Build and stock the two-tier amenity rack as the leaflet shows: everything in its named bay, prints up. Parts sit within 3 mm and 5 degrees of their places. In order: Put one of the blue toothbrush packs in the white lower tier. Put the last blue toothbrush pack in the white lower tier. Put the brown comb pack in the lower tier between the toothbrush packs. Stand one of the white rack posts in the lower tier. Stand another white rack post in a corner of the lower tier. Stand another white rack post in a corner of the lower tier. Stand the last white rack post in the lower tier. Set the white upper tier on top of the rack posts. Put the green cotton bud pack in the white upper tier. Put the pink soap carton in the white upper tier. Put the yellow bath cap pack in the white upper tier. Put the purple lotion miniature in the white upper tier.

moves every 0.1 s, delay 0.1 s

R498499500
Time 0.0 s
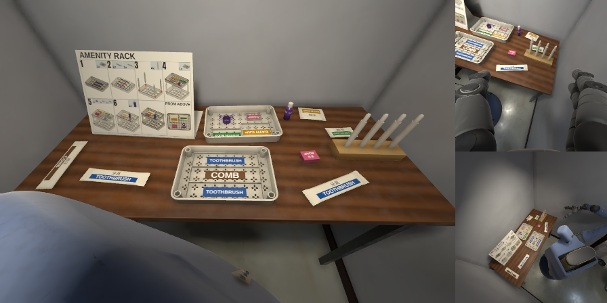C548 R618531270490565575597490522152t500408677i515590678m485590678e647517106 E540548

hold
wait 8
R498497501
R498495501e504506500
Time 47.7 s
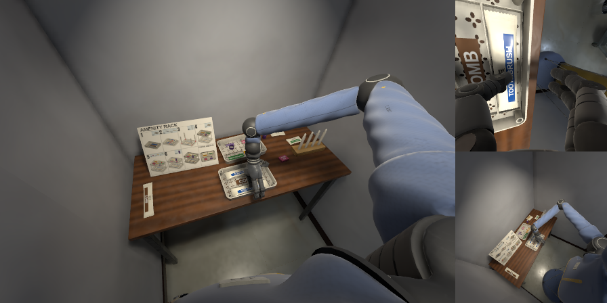C547 R536704370510594468529466411073t500452676i515547678m485548678e617568375 E485547

R500502498
R501501497
R501501497t500498501
R501501496t500498501
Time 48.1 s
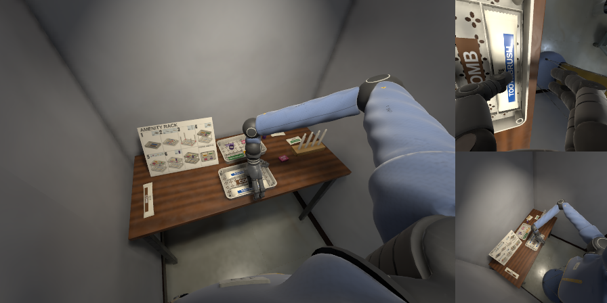C547 R536705370509594469530467410073t500452676i515547678m485548678e618568375 E485547

R501499496
R501496497t500498501
R500494498
R499493499
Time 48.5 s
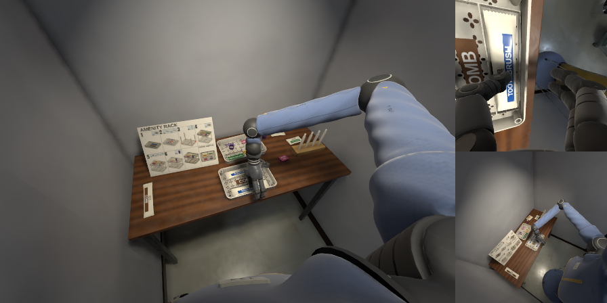C547 R536704370509594468530467410075t500450677i515547678m485548678e618568375 E485547

Rt500501500
Rt500501499
hold
hold
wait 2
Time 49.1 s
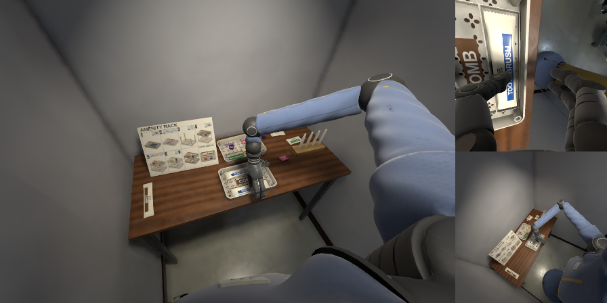C547 R536703370510594468529466411074t500451676i515547678m485548678e618567375 E485547

hold
R499491499
R498482499t500504496i500496495m500496496
R491473498504503500500t500505494i500495493m500495494e503485500
R481470496509505501500t500506493i500495493m500494493
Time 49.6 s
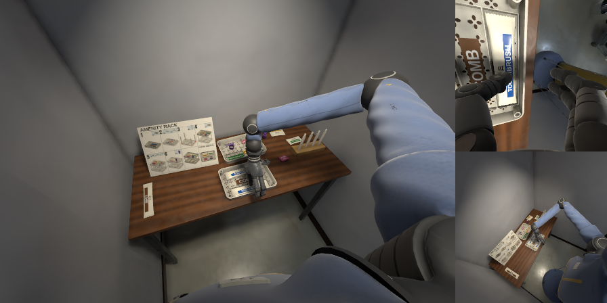C547 R536700370510594468529466411072t500452676i515546677m485547678e619566374 E485547

R468471494519508504500t500505492i500496492m500496492
R458476493527510506500t500504496i500499500m500499500
R451482492530513509500t500503500i500498500m500499500
R448488492528514511500t500501498i500499498m500498497e480509509
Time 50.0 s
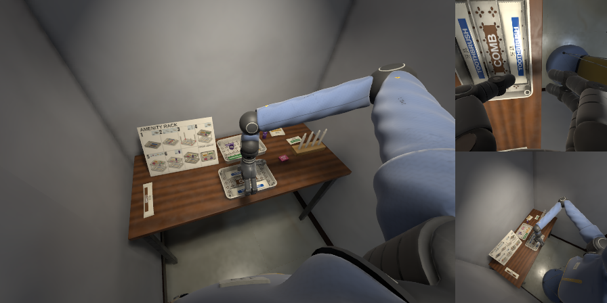C547 R521687369501600497518497402059t500459667i515541670m485541670e620560375 E485547

R446493493522516512500t500499502i500498498m500498498e471512514
R444495494514516512500t500501502i500497498m500497498e462514515
R444498495506517511500t500500498i500500498m500500498e457513515
R444500495500518509500t500501499i500499500m500500499
